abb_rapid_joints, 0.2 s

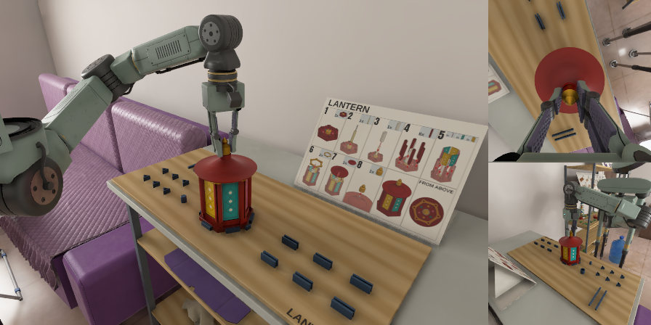R joints -38 109 65 109 63 106 38, 607 -152 216, 0 0 -100, -89 45 0, 25. Torso joints 580. Base. Camera 147 -607 480, 69 59 -43, 65 -76 0
MoveAbsJ [-37.5,109.1,65.3,108.7,63.2,105.5,37.8], vmax, fine, tool0;
g_MoveTo 24.8;
Set_torso [579.7];
Set_base [0.0,0.0,0.0];

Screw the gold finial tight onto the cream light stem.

MoveAbsJ [-37.1,108.9,65.1,108.2,63.1,106.3,66.7], vmax, fine, tool0;
g_MoveTo 15.0;
Set_torso [578.2];
